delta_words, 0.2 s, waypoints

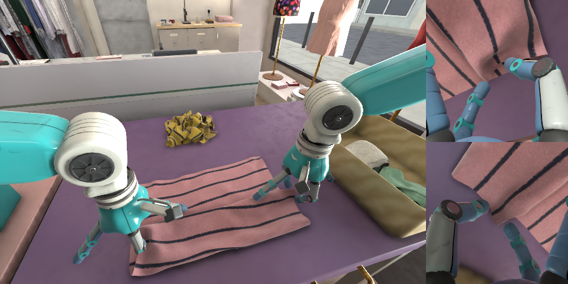R 188 353 268, 0 100 -1, -27 1 96, 28, tips 0 -21 123, 96 0 108, 0 20 123, -96 0 108. L -143 356 172, -1 100 1, 50 1 -86, 28, tips 0 20 123, 94 0 111, 0 -21 123, -96 0 109. Base. Head -15 38. Camera 1197, 0 62 79, 100 0 0

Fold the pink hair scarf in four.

R left 1 up 10 away 3 ccw 5 open 1i500500500m500500500r500500500 L up 11 away 3 cw 6 close 1t500500500i504500496m500500500r499500499 B500500500
